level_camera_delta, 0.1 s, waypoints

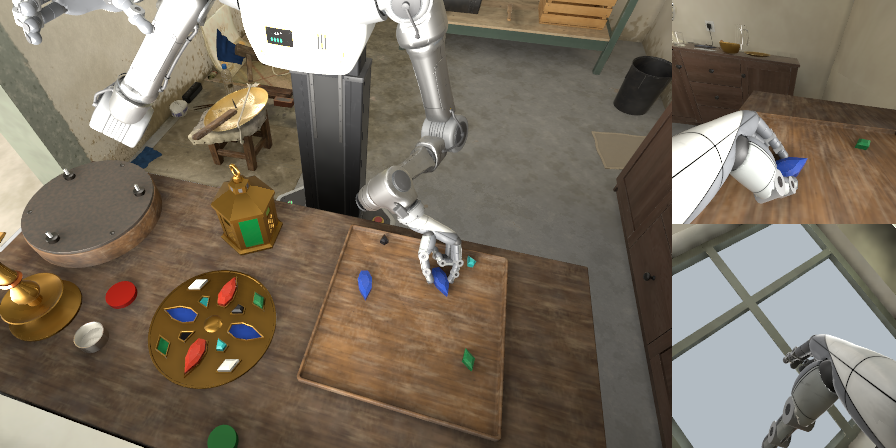R -302 216 507, 43 13 -89, -85 -28 -45, 104, tips 9 -10 133, 25 112 135, 7 113 135, -11 113 131. L 219 784 484, 1 75 -66, -100 -1 -4, 16, tips 15 -28 134, 16 -72 136, 7 -47 80, -11 -44 71. Base. Camera 806, -2 77 63, 100 2 0

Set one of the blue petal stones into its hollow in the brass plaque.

R500500500 L500500500499501500485t500490497i502512497m500500497r500500498 B500500500
